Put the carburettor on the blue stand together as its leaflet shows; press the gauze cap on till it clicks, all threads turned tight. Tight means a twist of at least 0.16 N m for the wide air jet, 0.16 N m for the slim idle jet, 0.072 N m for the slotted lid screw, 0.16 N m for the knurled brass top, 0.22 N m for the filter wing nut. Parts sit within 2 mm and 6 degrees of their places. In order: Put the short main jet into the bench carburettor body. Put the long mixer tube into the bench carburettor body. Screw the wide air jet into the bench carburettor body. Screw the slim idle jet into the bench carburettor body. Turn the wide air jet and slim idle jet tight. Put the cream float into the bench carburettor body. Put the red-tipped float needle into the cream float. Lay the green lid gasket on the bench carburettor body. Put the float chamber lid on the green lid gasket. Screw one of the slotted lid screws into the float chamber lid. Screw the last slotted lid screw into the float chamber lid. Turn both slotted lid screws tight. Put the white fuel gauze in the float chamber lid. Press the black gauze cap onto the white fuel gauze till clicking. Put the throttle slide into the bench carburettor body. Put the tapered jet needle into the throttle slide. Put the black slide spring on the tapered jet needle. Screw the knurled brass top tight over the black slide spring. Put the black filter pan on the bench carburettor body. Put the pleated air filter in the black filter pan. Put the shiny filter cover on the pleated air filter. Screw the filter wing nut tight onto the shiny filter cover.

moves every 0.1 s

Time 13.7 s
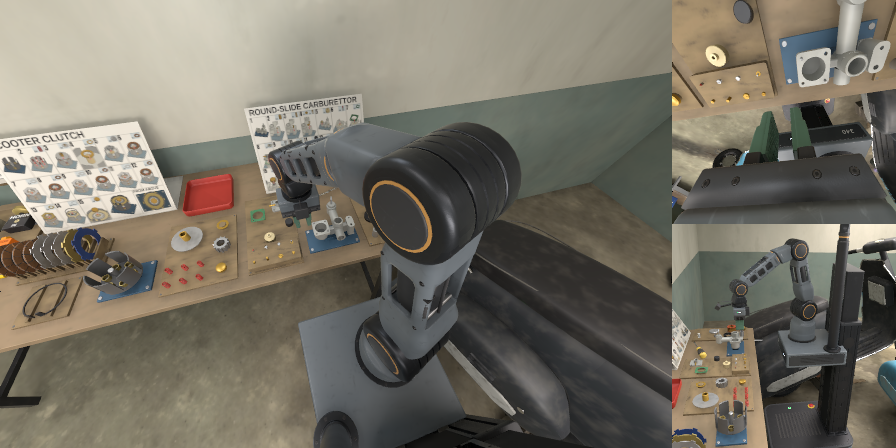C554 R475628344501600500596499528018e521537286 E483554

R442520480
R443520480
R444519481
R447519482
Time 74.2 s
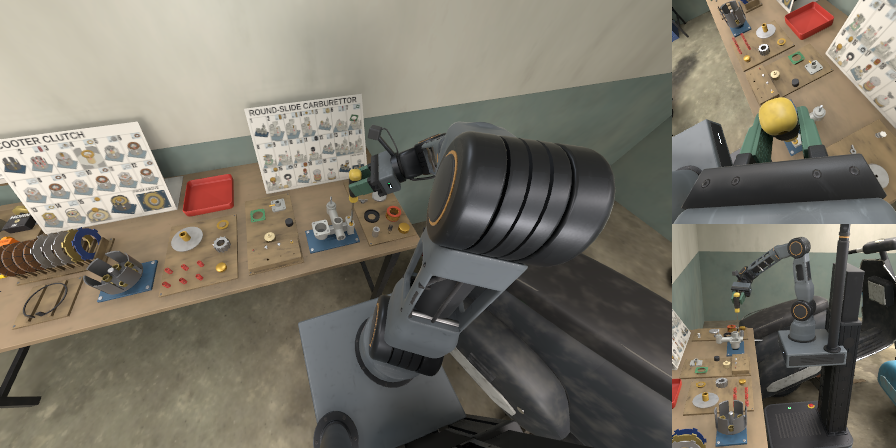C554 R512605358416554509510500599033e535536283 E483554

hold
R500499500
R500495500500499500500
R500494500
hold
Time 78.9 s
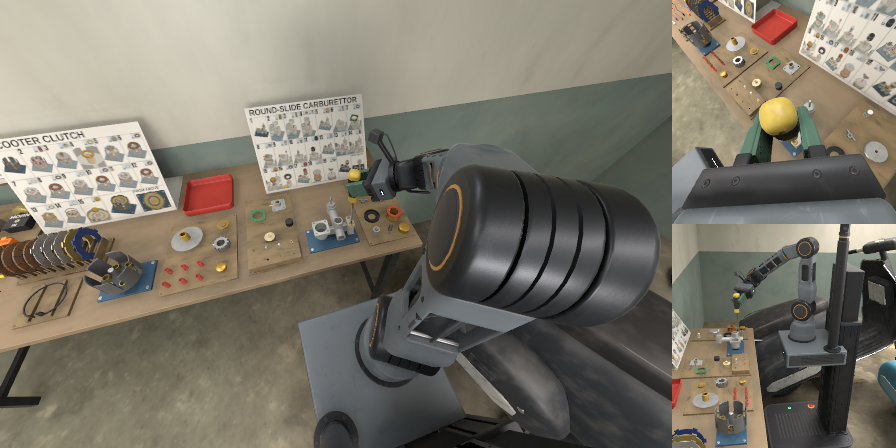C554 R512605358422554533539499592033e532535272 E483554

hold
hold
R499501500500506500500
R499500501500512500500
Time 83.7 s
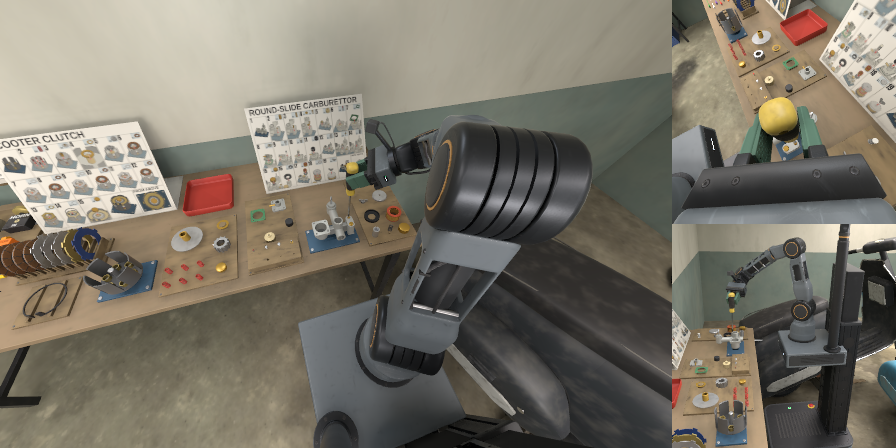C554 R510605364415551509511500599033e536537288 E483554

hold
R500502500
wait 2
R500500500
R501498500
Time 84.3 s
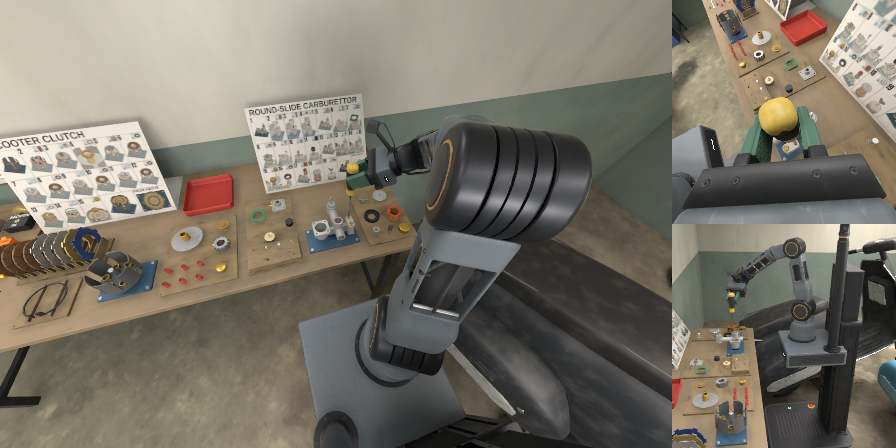C554 R510605364415551509511500599033e536537288 E483554

R501496500
R500496500
R500498500
hold
hold
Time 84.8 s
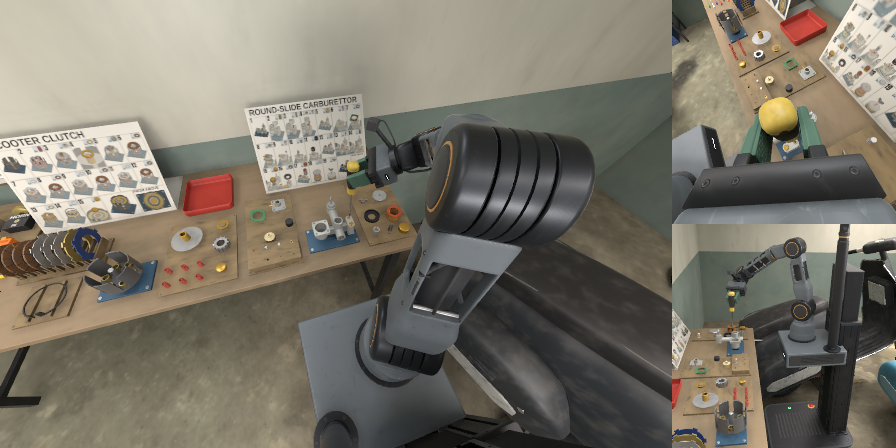C554 R511604364415552509511500599033e536536287 E483554

R500500500500499500500
R501500500500496500500
R501501500500495500500
R501503501500495500500
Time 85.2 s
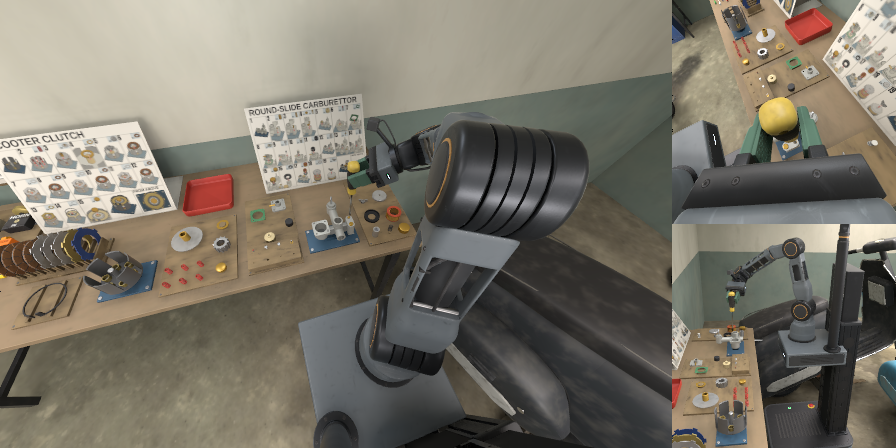C554 R511604364415552505506500600033e536537289 E483554

R500504500500496500500
R500504500
R500504500
R500500500
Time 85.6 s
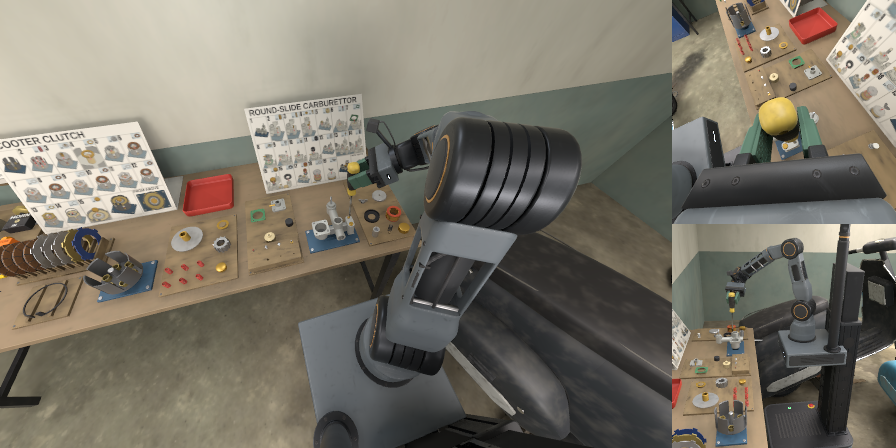C554 R511605364414552502503500600033e536537291 E483554

hold
hold
hold
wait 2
R500500500500507500500
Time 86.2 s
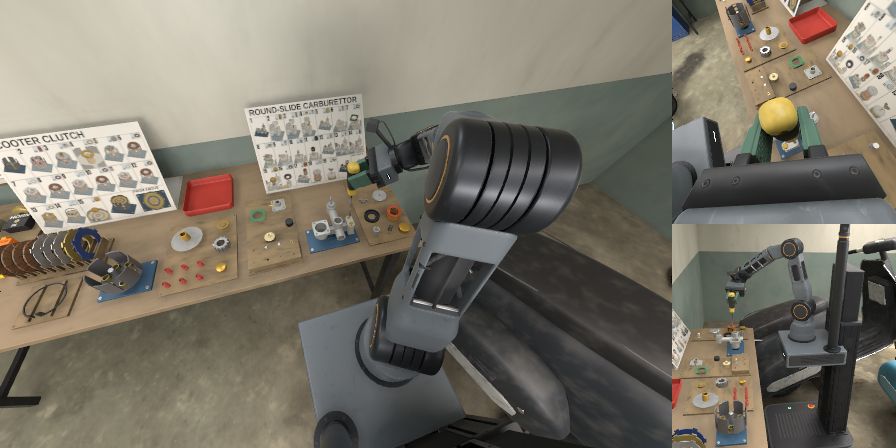C554 R511605364415552503503500600033e536537291 E483554

R499500500500513500500
R498500500500509500500
R497500501
R498500501
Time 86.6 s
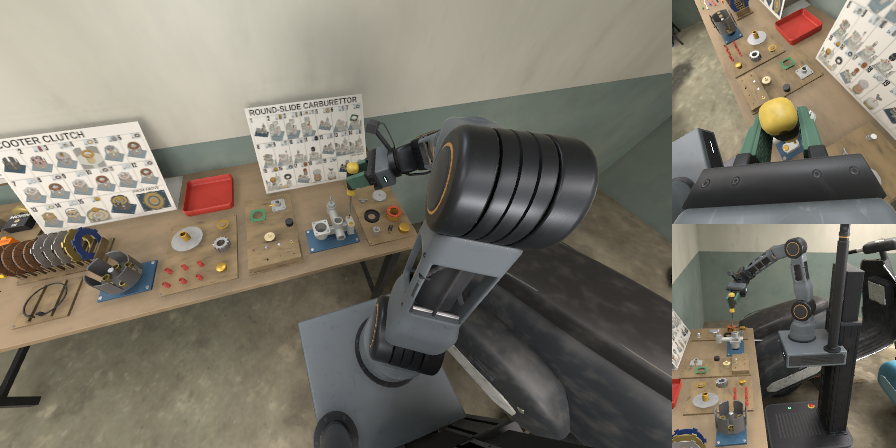C554 R510605364416552512515500599033e535536287 E483554

R498500500
R498500500
hold
hold
R501500500
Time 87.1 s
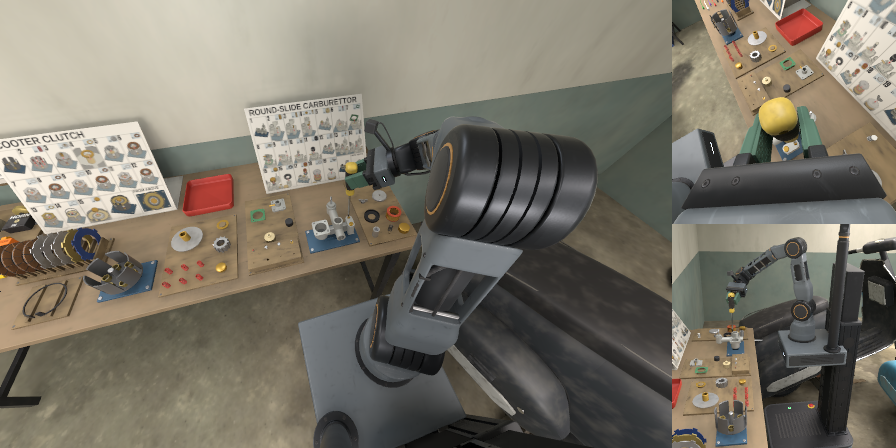C554 R510605364416552512514500599033e535536287 E483554

R502500500
R502500500500501500500
R501501500
R499502500
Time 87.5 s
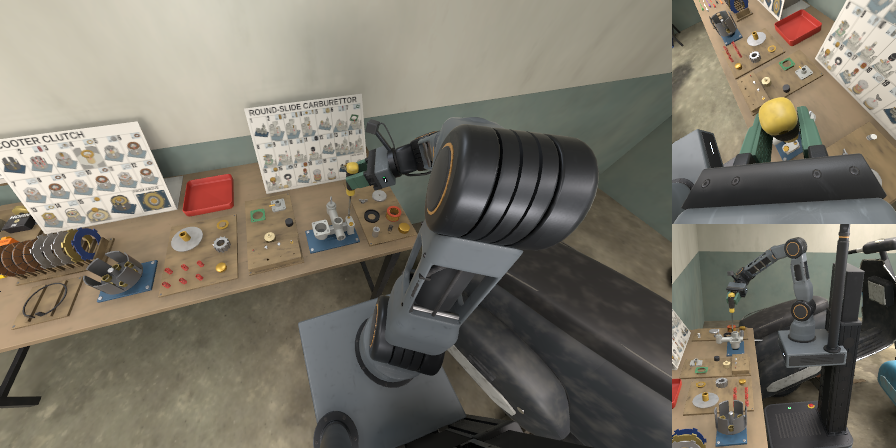C554 R510605364415552513515500599033e535536287 E483554

hold
hold
hold
R500500500500506500500
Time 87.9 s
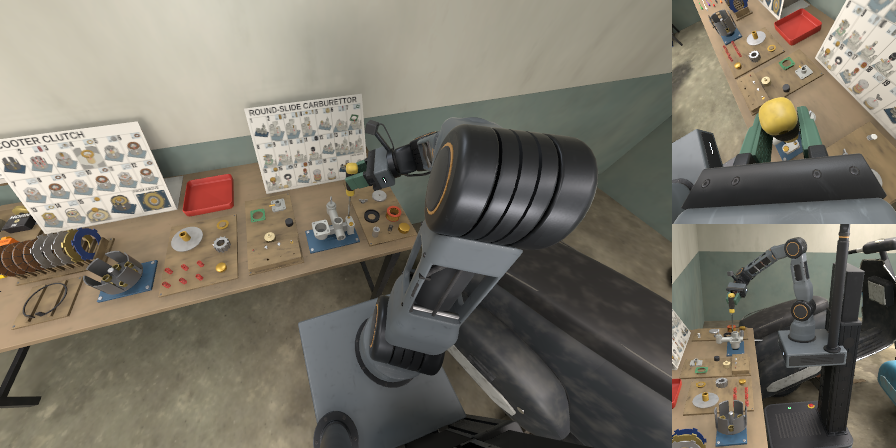C554 R510605364416552514516500599033e535536287 E483554

R500501500500511500500
R499501500500514500500
R499501501500514500500
R499501501499514500500
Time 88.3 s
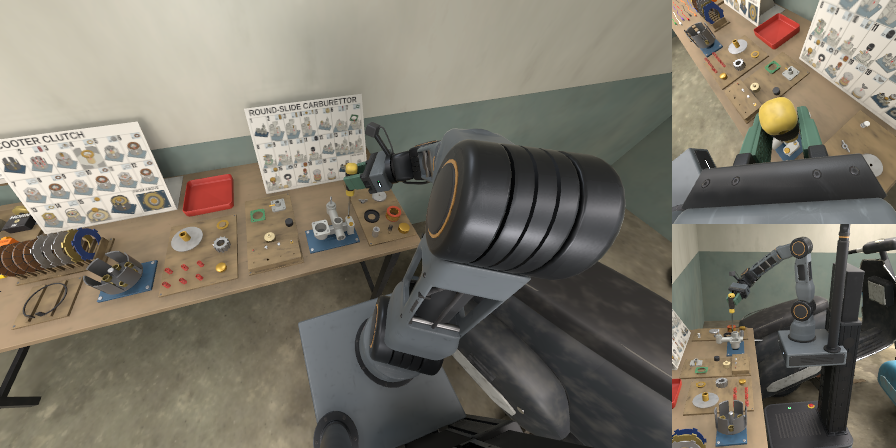C554 R510605364420552531535499594033e534535280 E483554

R500501501499514500500
R500501501499509500500
hold
hold
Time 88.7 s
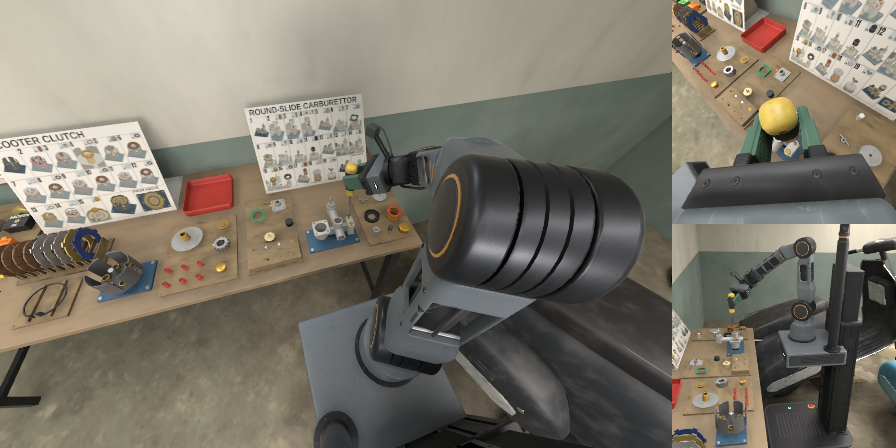C554 R510605364424552538544499590033e533535275 E483554

hold
R499500500500506500500
R499500500500509500500
R499500500500507500500
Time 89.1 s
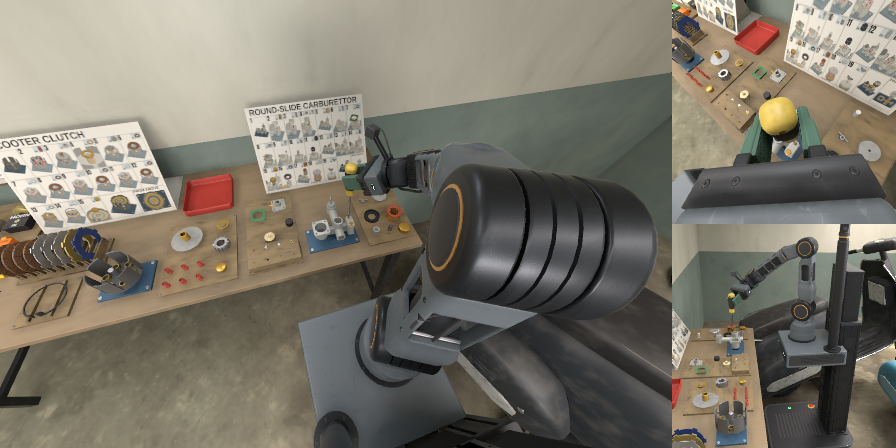C554 R510605364427552544551498586033e532535273 E483554

hold
hold
hold
R500500500499505501500
R500500501499508501500
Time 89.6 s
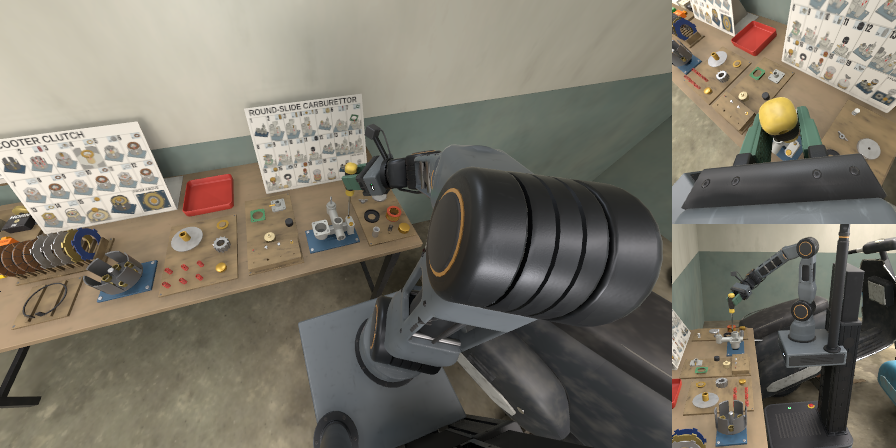C554 R510605364428552546553499585033e532535271 E483554

hold
R500500500500500500500
hold
hold
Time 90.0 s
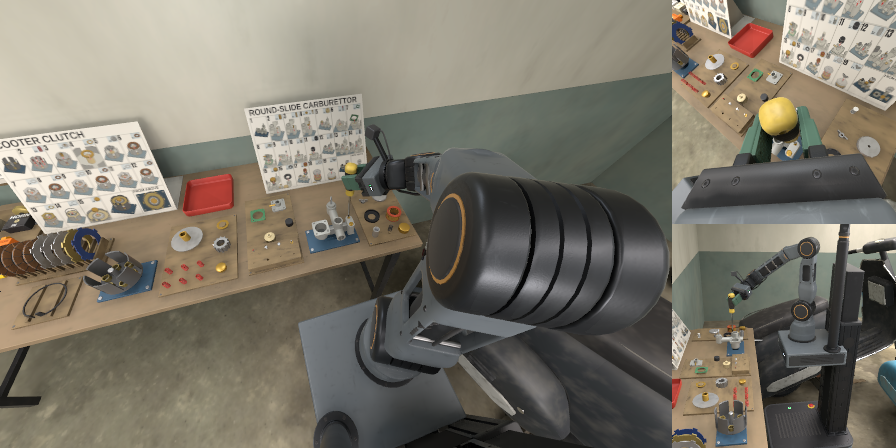C554 R510605364429552548555499584033e532535270 E483554

hold
hold
R500499500500496500500
R500499500500493500500
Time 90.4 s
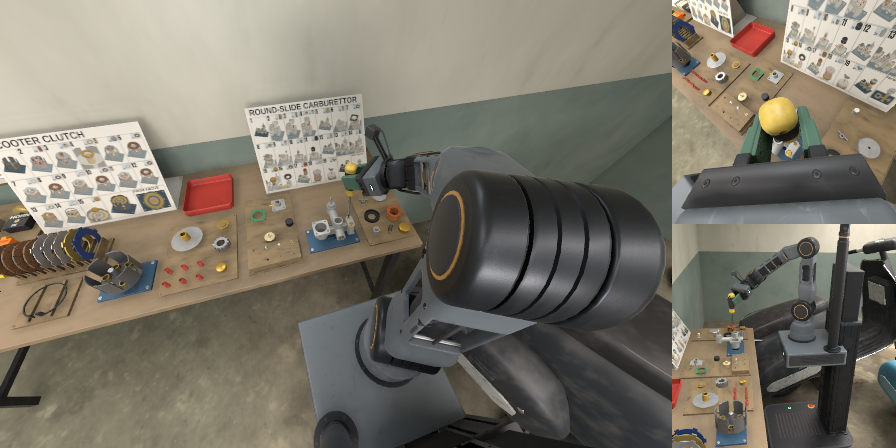C554 R510605364427552545552499585033e532535271 E483554

R501498500500495500500
R501497500
R500496499
R500495500
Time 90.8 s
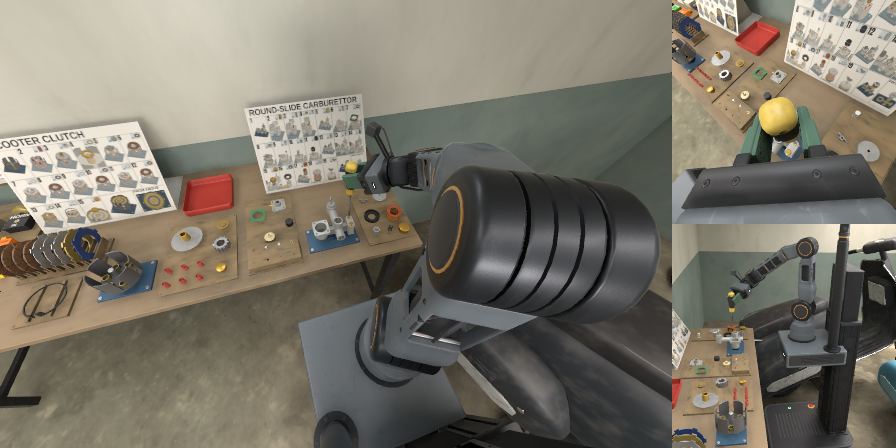C554 R510604364426552543549499587033e532535272 E483554

R500493500
R499492500500499499500
R495492502498496496500
R490494506496493491500
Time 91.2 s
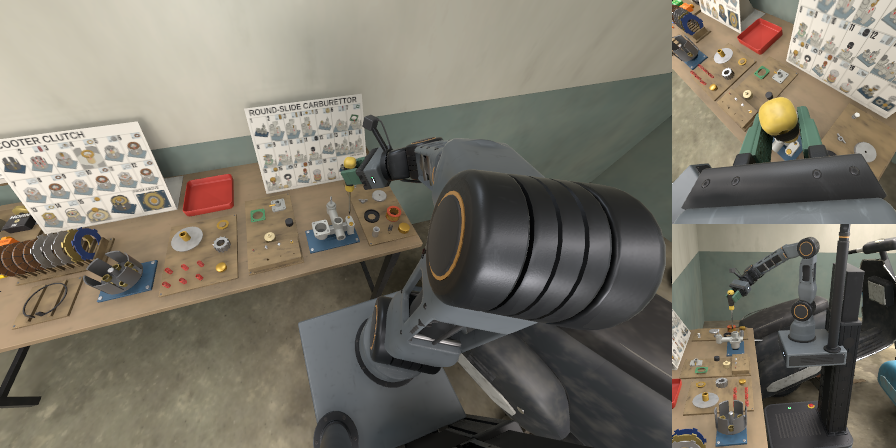C554 R509601365427556539546499589033e532535271 E483554

R483500510493487484500
R477507513492483478500
R474515516492481475500
R474521516493481474500
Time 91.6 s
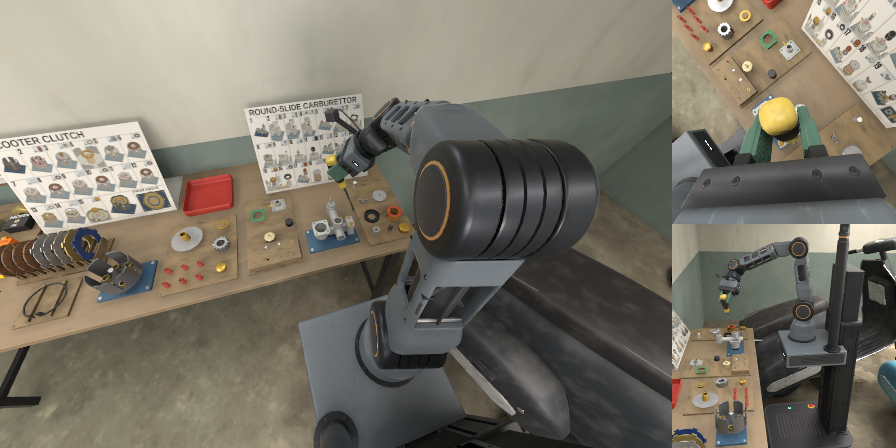C554 R499605371443581514521498598033e532536282 E483554

R475526516496481473500
R477530517499480472500
R477532518501479471500
R476534519502480471500
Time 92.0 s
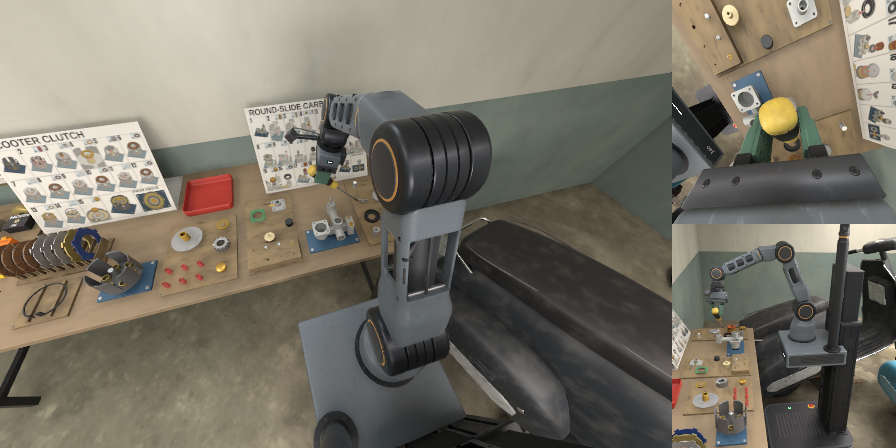C554 R488618379479598500490497599033e524540300 E483554

R476539520505480471500
R477545520507480472500
R479550520509481474500
R479552520510481476500
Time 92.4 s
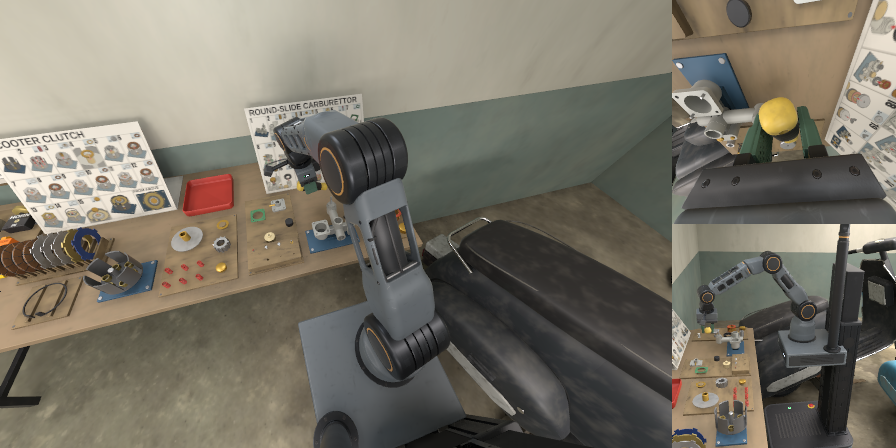C554 R479637387518598510461498592033e509551314 E483554

R480551519511481476500
R483546517511483478500
R489540511507489487500
R495534505503496496500
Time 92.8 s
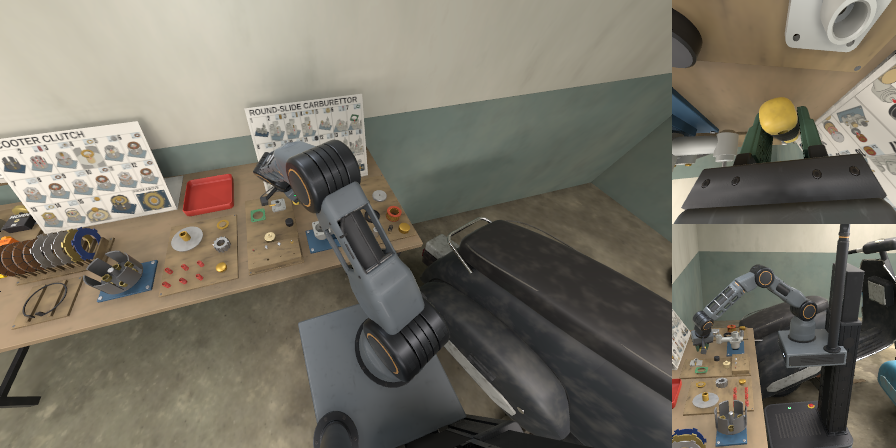C554 R472656393538588527442500582033e496565322 E483554

R499523502
R500512500500500500500
hold
hold
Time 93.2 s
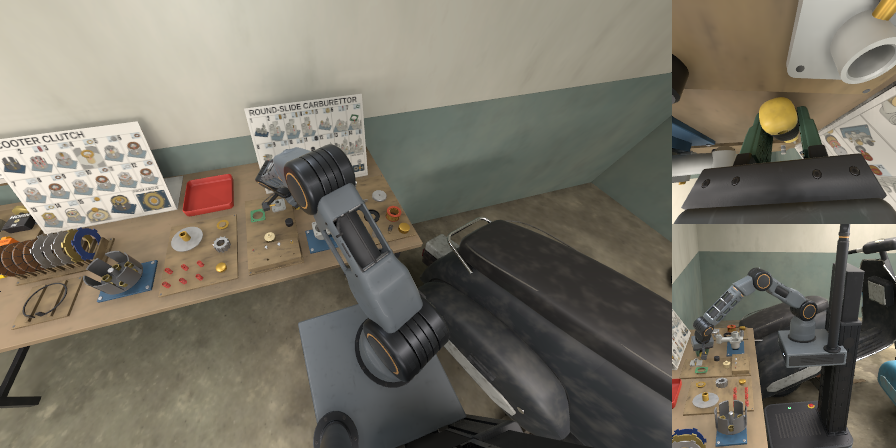C554 R472661394538588528442499582033e494568324 E483554

hold
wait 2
R500501500
R500502500
R500504500500500499500
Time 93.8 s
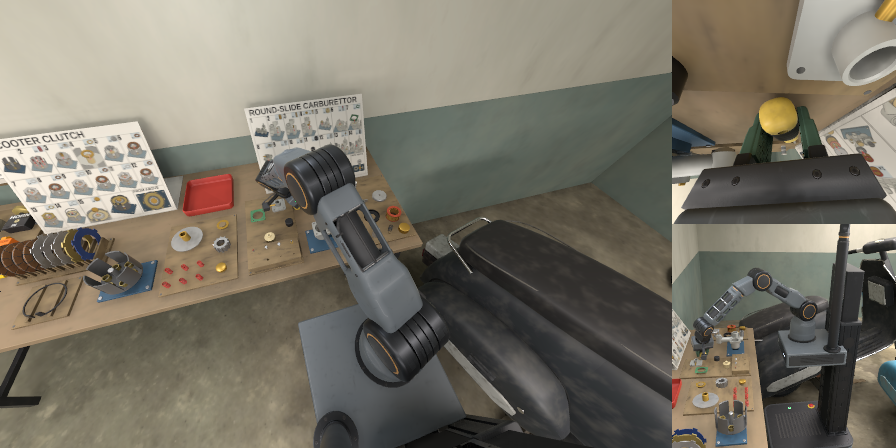C554 R472662394538588527442500582033e494569324 E483554

R501505501
R501504501
R500500500
hold
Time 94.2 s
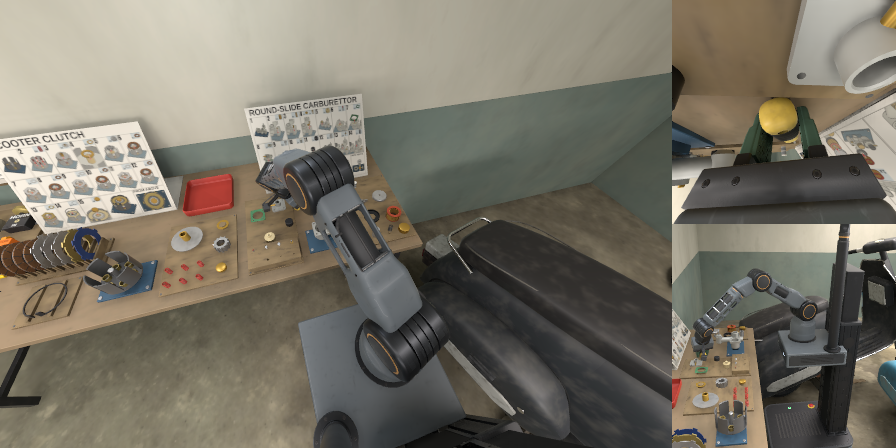C554 R472662394539588527442500582033e493569324 E483554

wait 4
R500500500500500500514
hold
hold
hold
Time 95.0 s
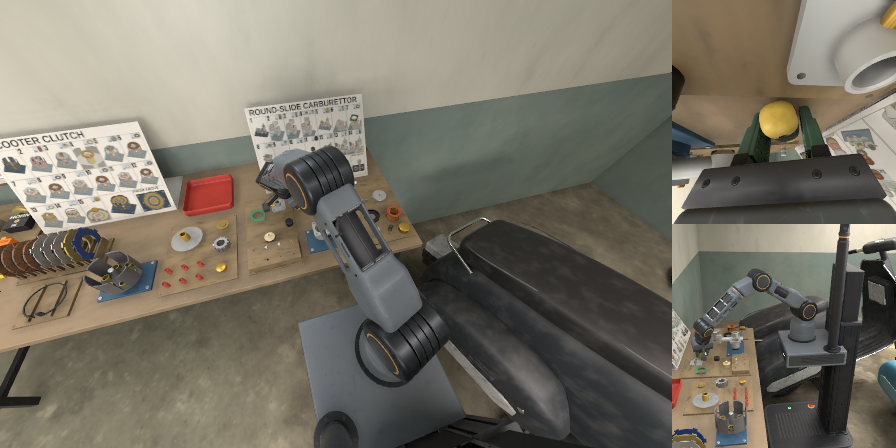C554 R472662394539588527442500582041e493569324 E483554

hold
hold
hold
R501498500
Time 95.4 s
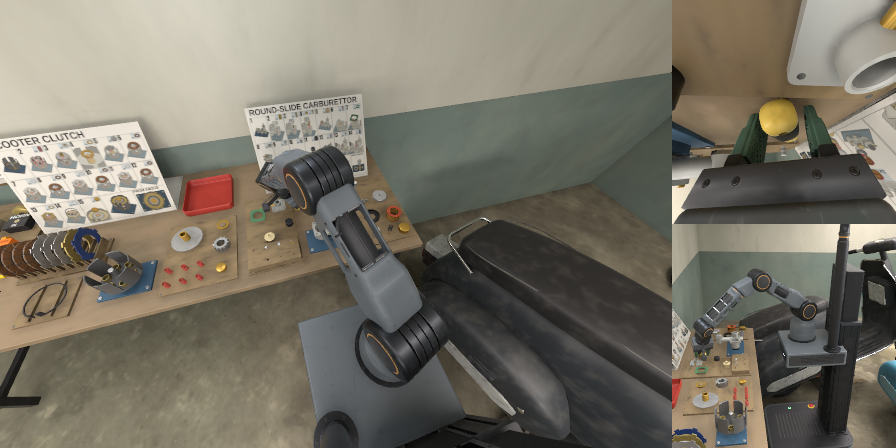C554 R472662394539588527442500582047e493569324 E483554

R501494500
R500483500
R499471500500500500476
R495472493499509503500
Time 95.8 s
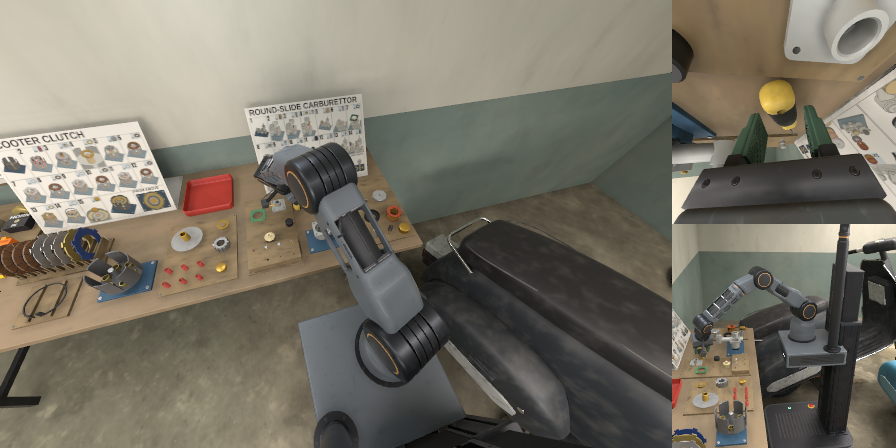C554 R472656394539588528442500582047e495566322 E483554

R490481484498521506500
R486491477497529507500
R484495474497533508500
R483497473498534509500
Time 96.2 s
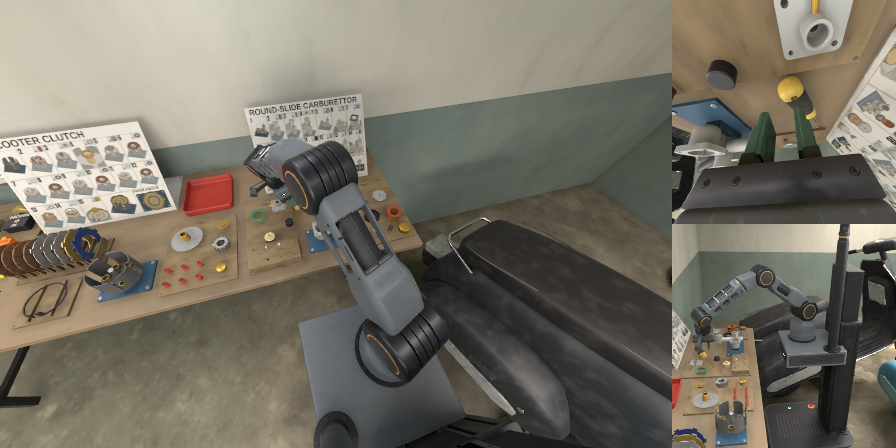C554 R466650385537592510477498597023e494565321 E483554

R483497474499534509500
R483497474500535509500
R482498475501535509500
R482497475503535509500
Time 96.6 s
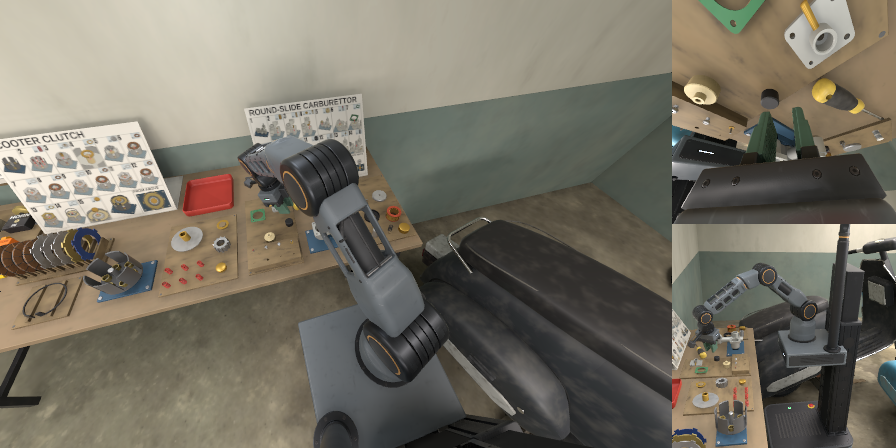C554 R459649374524597495529498596023e494562318 E483554

R482497476504535509500
R482497476504535508500
R483497476506534507500
R484497478507533506500
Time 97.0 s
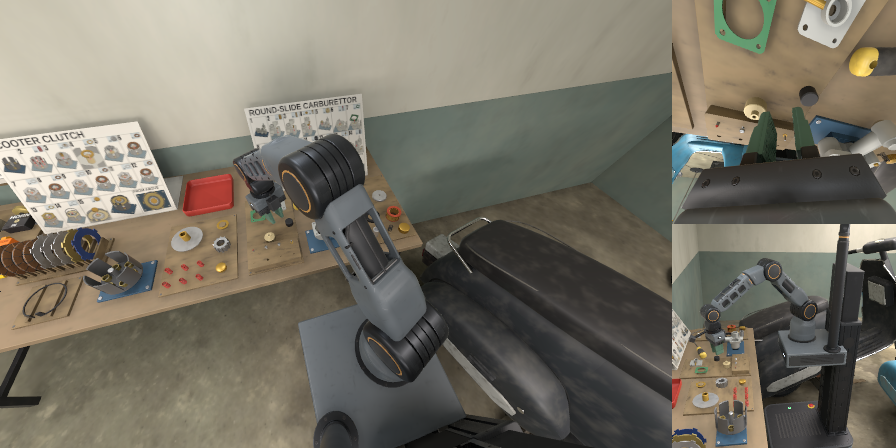C554 R451648363509599494573498569023e496556312 E483554

R485497480507532506500
R488503485505526504500
R492511489503516503500
R496514494501507501500
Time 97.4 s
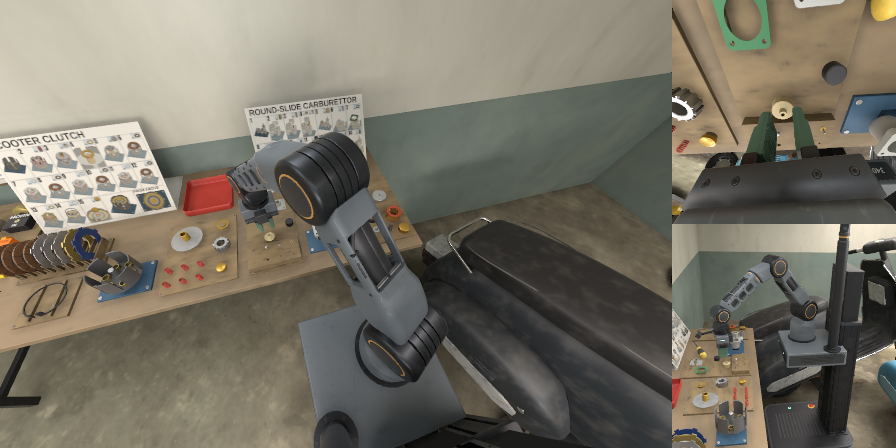C554 R446649357501600500593499537023e496553307 E483554

R499510498500502500500
R500505500
hold
hold
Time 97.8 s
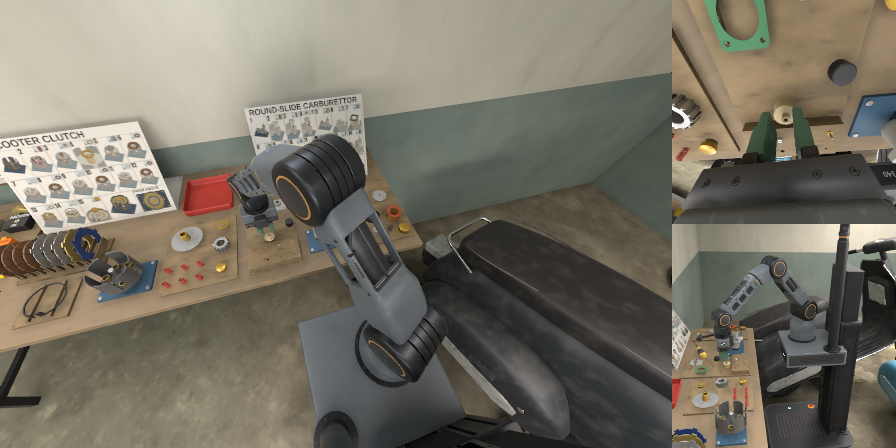C554 R446652356501600500593499536023e495554308 E483554

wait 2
R500502500501500501500
R500505500
R501509499
R501511499
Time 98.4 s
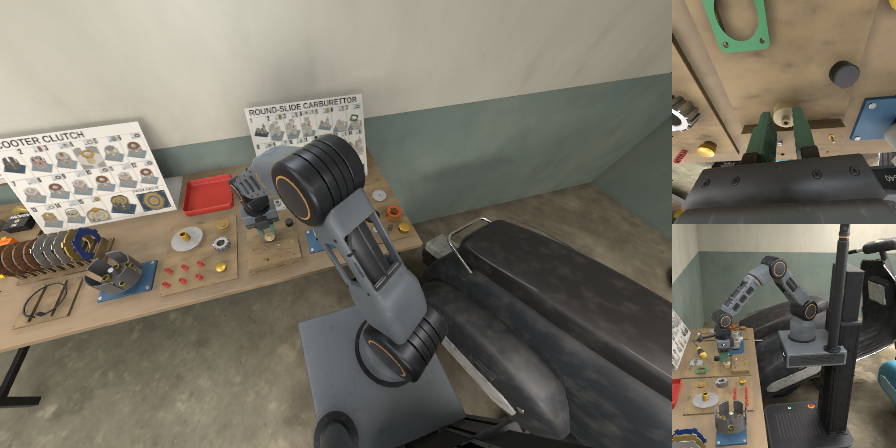C554 R446654356500600501593500536023e495554308 E483554

R501509500
R500506500
R500503500
R500501500
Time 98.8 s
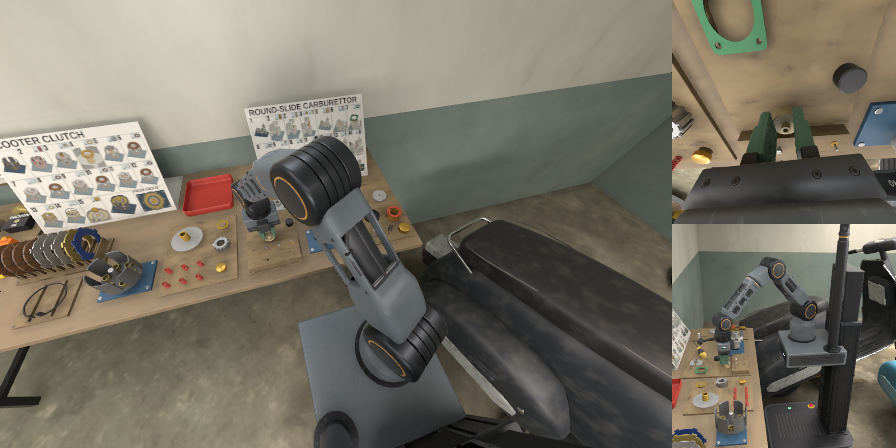C554 R446657356500600501593500536023e494555309 E483554

R500500500500500500477
hold
hold
hold
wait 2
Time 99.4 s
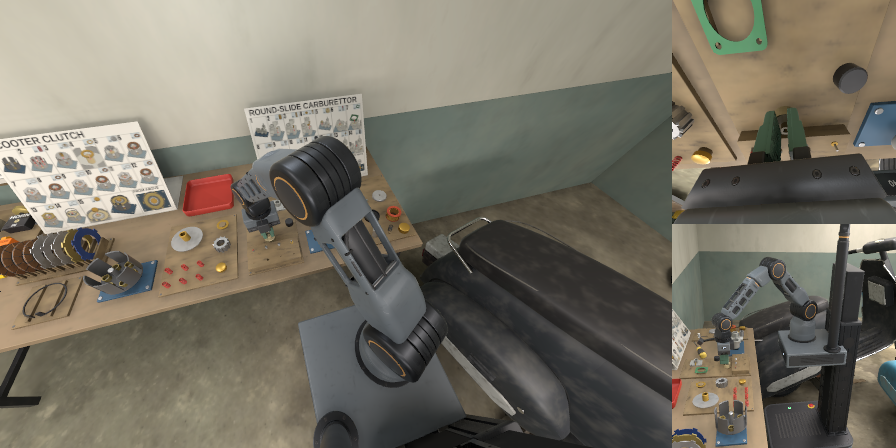C554 R446657356500600501593500536011e494555309 E483554

hold
hold
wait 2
R500496500
R501492500
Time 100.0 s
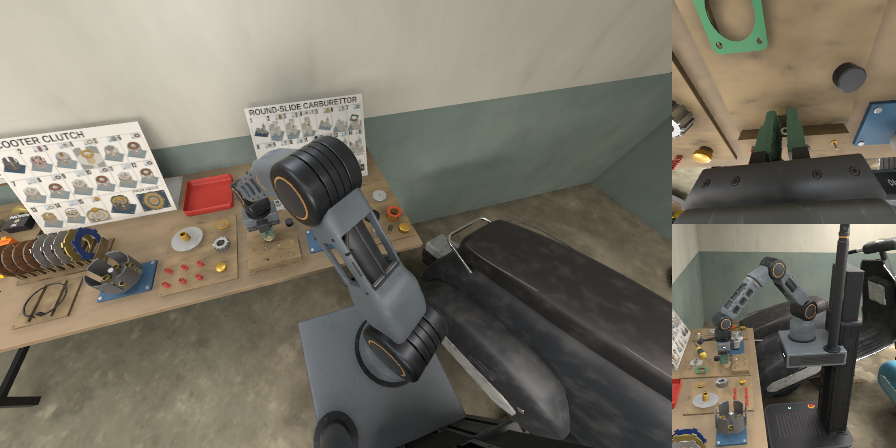C554 R446656356500600501593500536011e494555309 E483554

R501488500
R504484500500501500500
R515476501500507500500
R529469501500515500500
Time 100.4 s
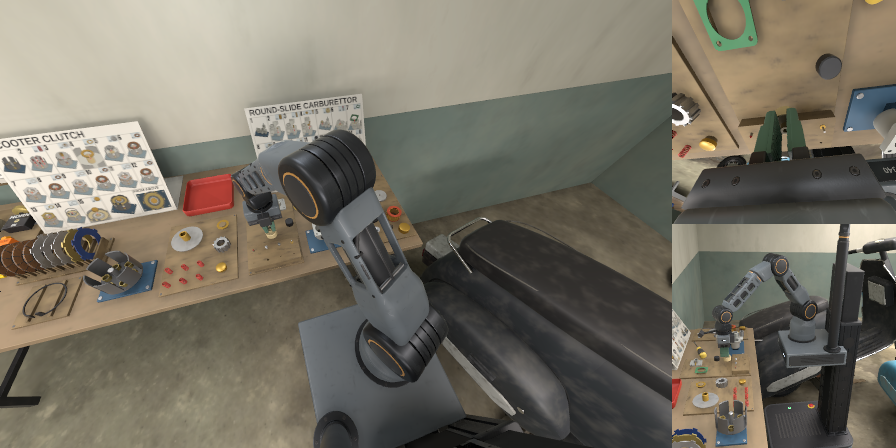C554 R450647356500600501596500529011e498551306 E483554

R540470501500523500500
R547474501500528500500
R549478502499531500500
R551480502499532500500
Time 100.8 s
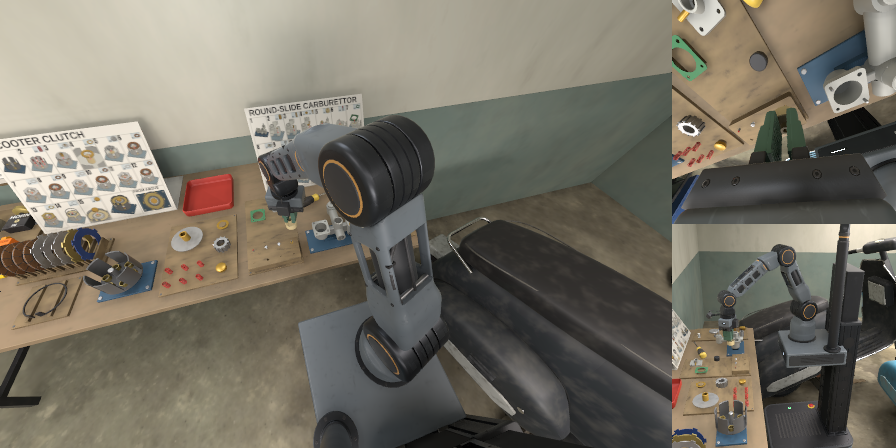C554 R470636357499600501599501487011e511543299 E483554

R552487502500530499500
R551496501500527499500
R539507501500520499500
R525514501500513499500
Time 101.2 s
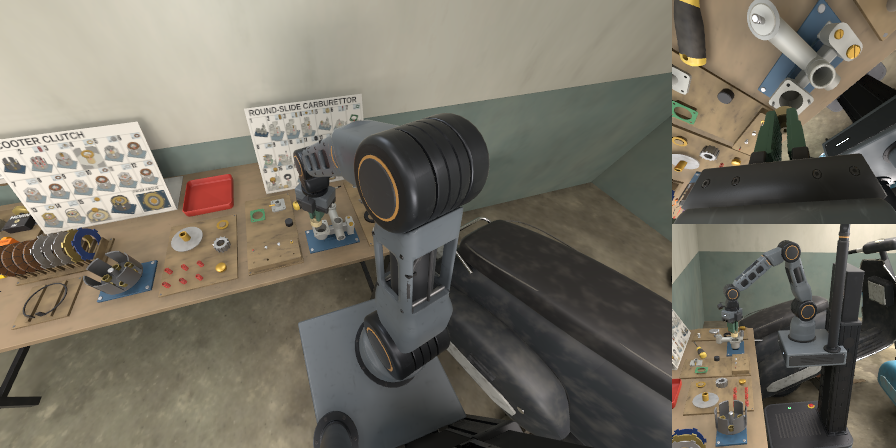C554 R489636357500600501589501454011e520539294 E483554

R511513501500506500500
R504508500500502500500
R501504500
hold
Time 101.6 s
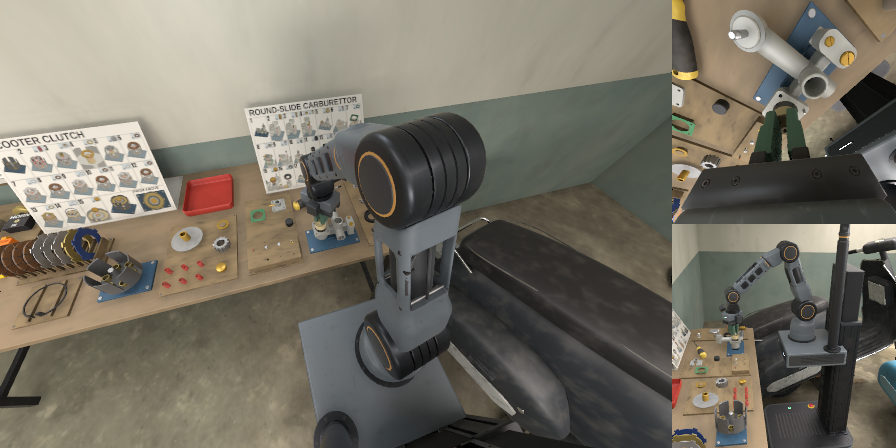C554 R491639357500600501587500451011e521539295 E483554

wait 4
R500501500
R500503500
R500505500
R500505500
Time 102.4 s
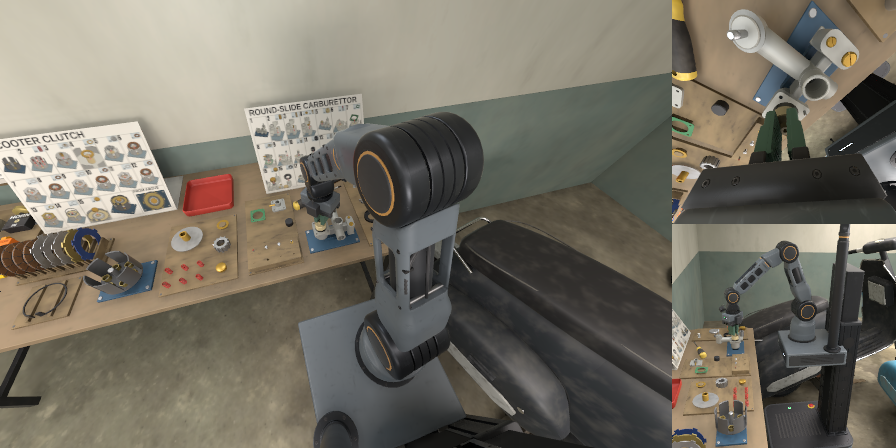C554 R491640357500600501587500451011e520540296 E483554

R500506500
R500506500
R501506500
R500505500
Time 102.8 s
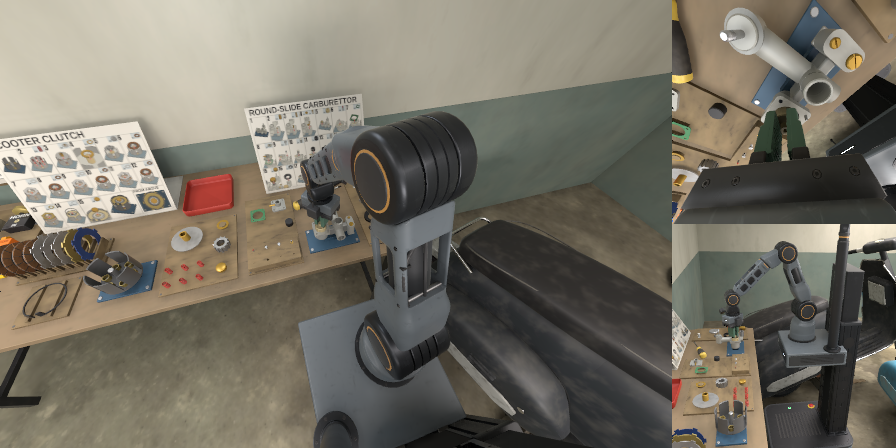C554 R491643357500600501587500451011e520540297 E483554

R500505500
R500506500
R500506500
R500506500
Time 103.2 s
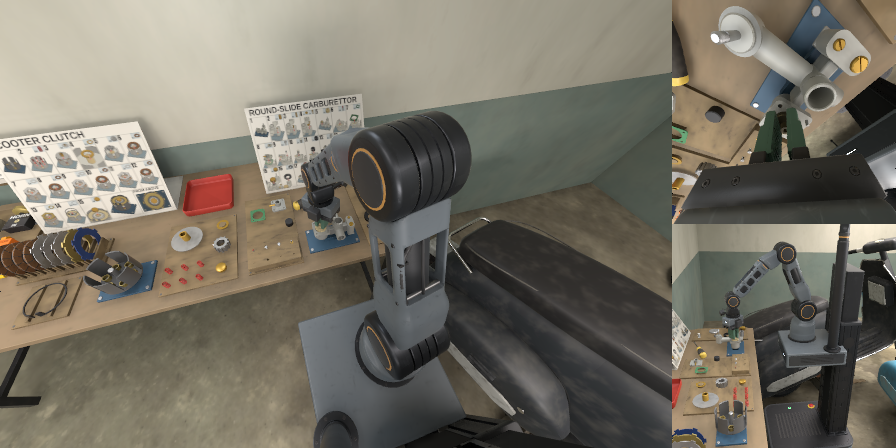C554 R491645357500600501587500451011e519541299 E483554

R500505500
R500504500
R500503500
R500502500
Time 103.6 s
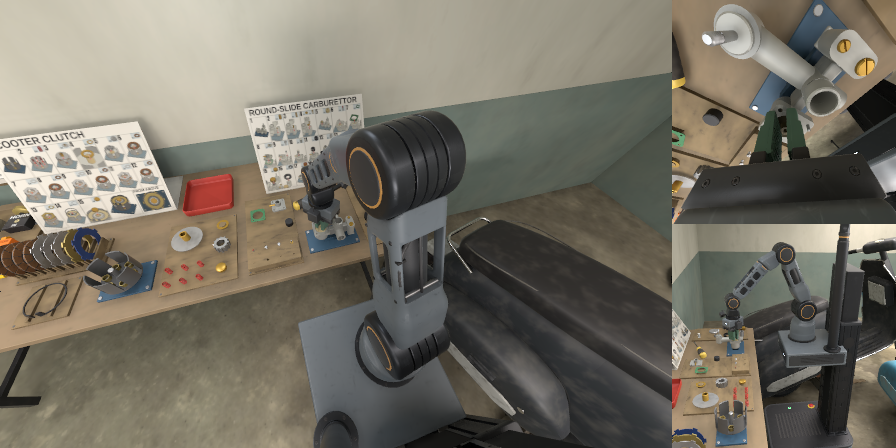C554 R491647357500600501587500451011e518541300 E483554

hold
hold
R500500500500500500510
R500500500500500500506
hold
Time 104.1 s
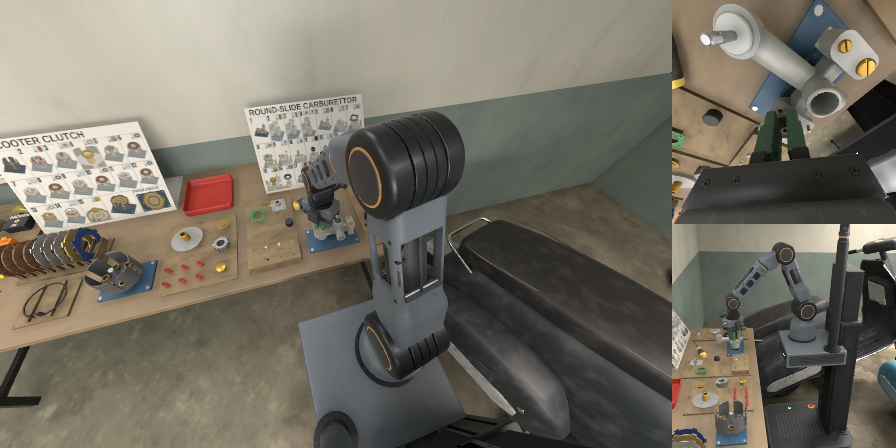C554 R491647357500600501587500451014e518541300 E483554

hold
hold
R500495500
R500490500
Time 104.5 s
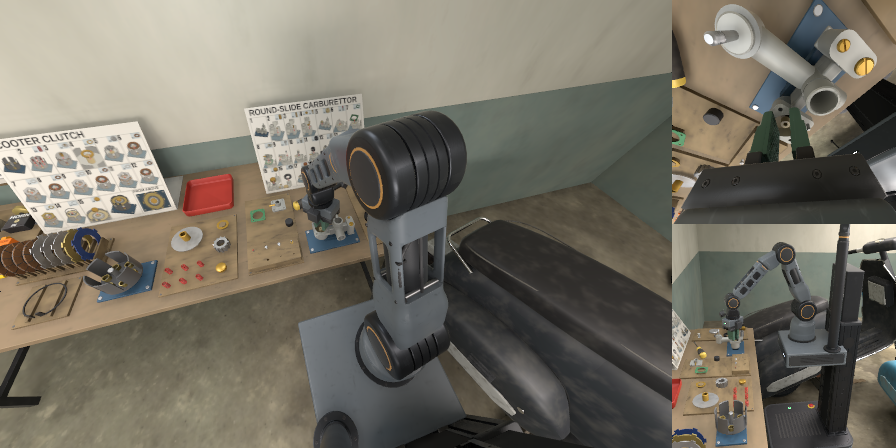C554 R491646357500600501587500451017e519541299 E483554

R499487499
R494486498
R478487494500499500500
R461491490500498500500
